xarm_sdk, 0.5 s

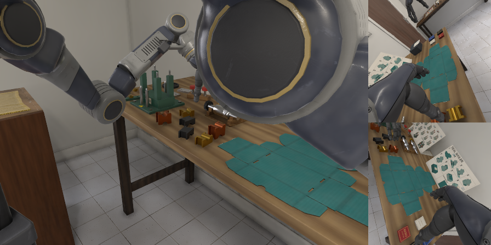R 370 -378 243, 0 0 -100, 94 34 0, 96, tips 15 -12 123, 21 106 124, 4 106 125, -13 107 122, -28 104 102. L 525 46 162, 6 -12 -99, 6 99 -11, 96, tips 15 12 123, 21 -106 124, 4 -106 125, -13 -107 122, -28 -104 102. Base. Camera -128 -256 411, 78 48 -41, 53 -85 0
right.set_servo_cartesian([370.2, -378.3, 242.9, 179.9, 0.1, 109.7])
right.set_gripper_position(850)
right.move_thumb(15.0, -12.0, 123.1)
right.move_index(21.1, 105.6, 124.2)
right.move_middle(3.9, 106.3, 125.3)
right.move_ring(-12.5, 106.7, 121.6)
right.move_little(-28.1, 104.4, 102.2)
left.set_servo_cartesian([525.0, 45.8, 162.3, -173.6, 3.6, 176.8])
left.set_gripper_position(850)
left.move_thumb(15.0, 12.0, 123.1)
left.move_index(21.1, -105.7, 124.2)
left.move_middle(4.0, -106.2, 125.3)
left.move_ring(-12.6, -106.9, 121.5)
left.move_little(-28.2, -104.4, 102.2)
base.move(0.0, 0.0, 0.0)

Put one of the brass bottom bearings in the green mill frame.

right.set_servo_cartesian([370.3, -378.2, 242.9, 179.9, 0.2, 109.7])
left.set_servo_cartesian([531.5, 70.7, 129.5, -184.6, 0.9, 171.1])
